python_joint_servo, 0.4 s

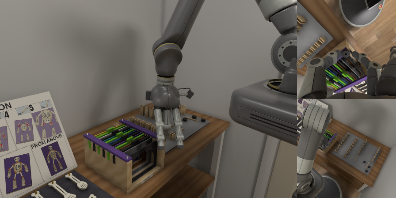R joints 1 32 34 135 -48 28 -87, 372 194 157, -3 2 -100, -84 54 3, 32, tips 0 -28 176, 30 124 157, 0 27 178, -30 124 157. Torso joints 884. Base. Camera -159 740 559, 70 -62 -35, -65 -76 4
arm.servo_j([0.015, 0.562, 0.592, 2.350, -0.842, 0.491, -1.511])
arm.gripper.move(0.032)
arm.move_thumb(0.000, -0.028, 0.176)
arm.move_index(0.030, 0.124, 0.157)
arm.move_middle(0.000, 0.027, 0.178)
arm.move_ring(-0.030, 0.124, 0.157)
torso.move(0.884)
base.move(0.000, 0.000, 0.000)

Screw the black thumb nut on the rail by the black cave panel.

arm.servo_j([0.112, 0.615, 0.713, 2.337, -1.008, 0.585, -2.075])
arm.move_thumb(0.000, -0.029, 0.176)
arm.move_middle(0.000, 0.026, 0.178)
